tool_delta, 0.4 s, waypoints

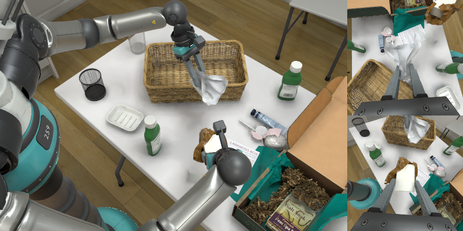R 77 810 466, -7 79 61, 99 0 12, 53. L 48 816 735, 32 90 -29, -74 4 -67, 22. Camera 1029, -4 80 59, 100 4 0

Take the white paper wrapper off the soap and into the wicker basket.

R500500500500500500491 L463467477515505470496
